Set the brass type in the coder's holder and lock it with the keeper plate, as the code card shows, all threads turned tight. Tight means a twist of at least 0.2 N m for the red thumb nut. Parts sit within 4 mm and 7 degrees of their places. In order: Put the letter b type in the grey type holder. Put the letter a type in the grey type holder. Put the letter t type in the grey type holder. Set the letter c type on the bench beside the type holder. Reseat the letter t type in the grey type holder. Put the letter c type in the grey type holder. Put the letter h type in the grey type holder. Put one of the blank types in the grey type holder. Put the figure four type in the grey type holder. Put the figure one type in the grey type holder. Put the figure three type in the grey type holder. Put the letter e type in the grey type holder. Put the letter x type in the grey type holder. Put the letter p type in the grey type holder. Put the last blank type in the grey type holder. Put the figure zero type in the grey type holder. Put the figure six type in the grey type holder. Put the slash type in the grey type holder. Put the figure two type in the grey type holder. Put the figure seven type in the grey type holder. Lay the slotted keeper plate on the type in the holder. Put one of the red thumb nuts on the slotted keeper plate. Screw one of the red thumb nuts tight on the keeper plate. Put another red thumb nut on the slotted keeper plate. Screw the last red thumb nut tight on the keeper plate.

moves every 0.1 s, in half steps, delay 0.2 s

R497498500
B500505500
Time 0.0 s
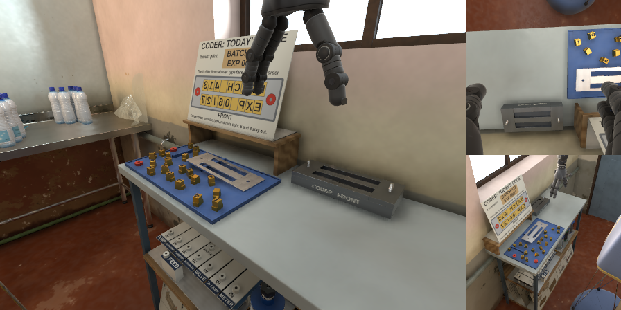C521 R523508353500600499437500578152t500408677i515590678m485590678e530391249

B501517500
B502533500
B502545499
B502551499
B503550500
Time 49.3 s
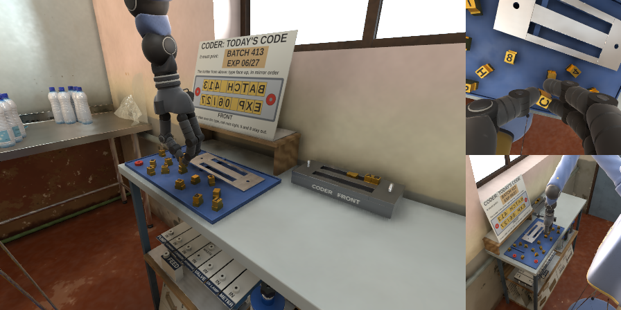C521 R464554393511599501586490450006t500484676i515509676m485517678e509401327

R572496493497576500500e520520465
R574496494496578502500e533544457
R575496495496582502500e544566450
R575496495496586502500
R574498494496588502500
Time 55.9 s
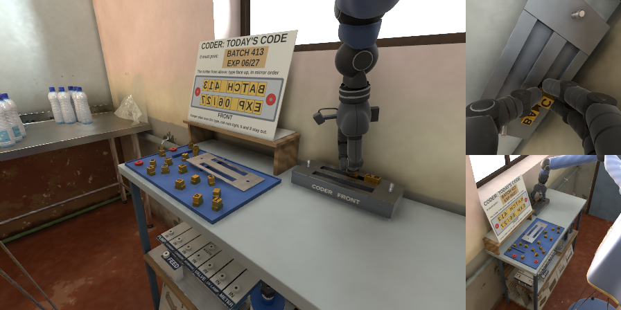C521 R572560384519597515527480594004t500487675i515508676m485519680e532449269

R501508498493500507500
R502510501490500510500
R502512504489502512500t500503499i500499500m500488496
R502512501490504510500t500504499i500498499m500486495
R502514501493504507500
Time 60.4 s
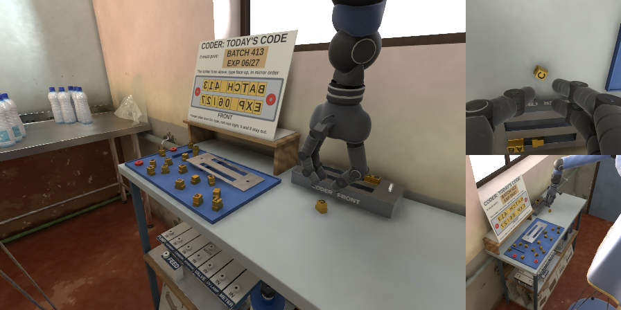C521 R551556364504599516436490576022t500477677i515521678m485522678e527442248

R558496577515516483500e509510541
R549498562515516483500
R533500546513512485500
R520508530508508489500
R509512514505506494500
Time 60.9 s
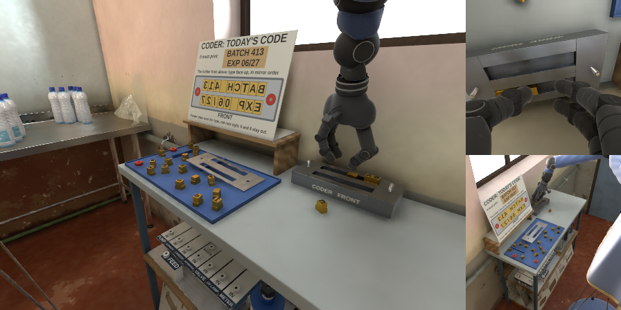C521 R567554384517595525445488583029t500474677i515525678m485525678e530442261

hold
hold
R496496499501500498500
hold
hold
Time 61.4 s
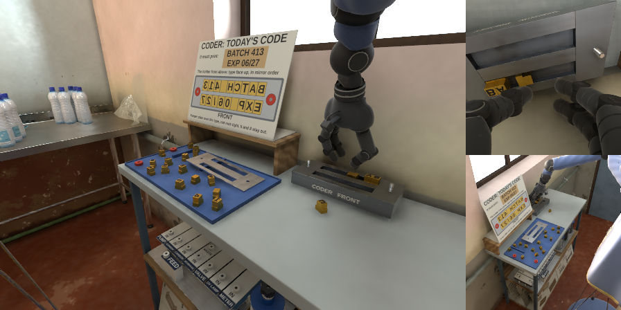C521 R571556390524593528449487585029t500474677i515525678m485525678e531444263

R497510500
R497520500
R497522500
R497514500
R496510502
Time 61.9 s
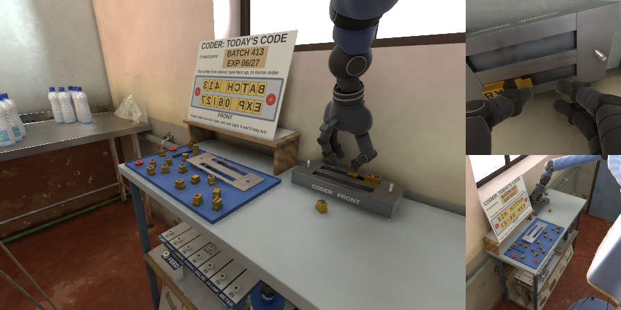C521 R571559390524593529449487585029t500474677i515525678m485525678e531446263

R495510504
R491510506
R489510509
R483510513t500499501e501502508
R482510514t500498502e502502511
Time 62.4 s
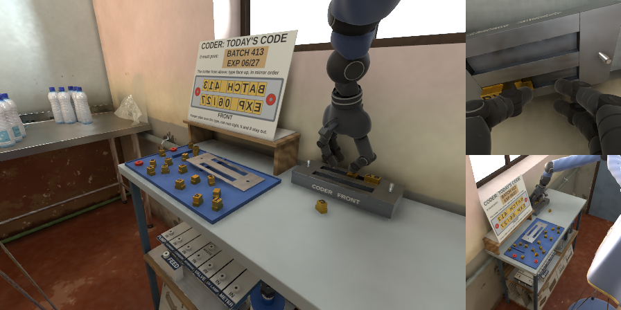C521 R571560390525593528449488585028t500474676i515525678m485525678e531447264

R481510516e503510510
R482510514t500497502
R483510513
R485510511t500497502
R490506507t500496502
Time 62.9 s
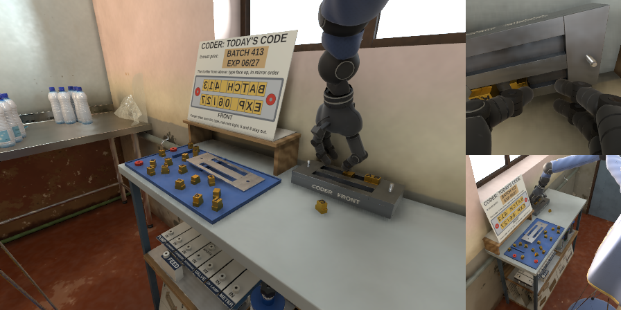C521 R568560393525593528449488585028t500475676i515525678m485525678e531446267

R497494500t500495502
R504482491t500500499
R510484483
R517490480t500502499
R519496481
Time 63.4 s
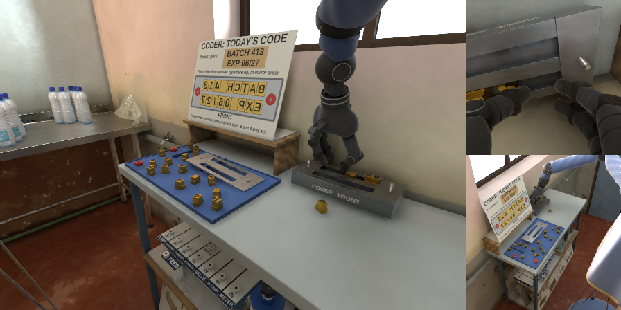C521 R567560394524593528449487585031t500472678i515525678m485525678e531446267

R513500485
R507502490
hold
hold
hold
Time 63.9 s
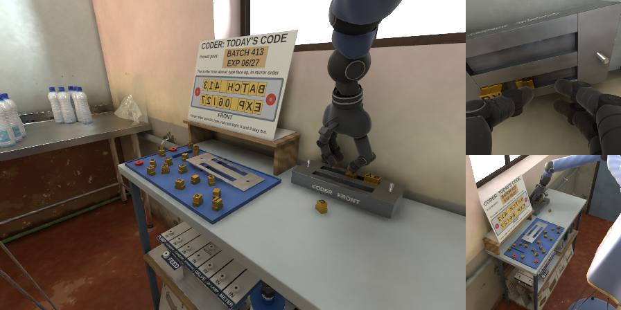C521 R571560390524593529449487585028t500475676i515525678m485525678e531447263

R502496494507516497500t500499500m500499500e498502489
R508494489515536496500t500503499i500497499m500497499
R511492485525558493500t500504499i500496499m500496499
R511490488530574492500t500505499m500496499
R513490489534582490500t500504499i500497499m500496499e502522497
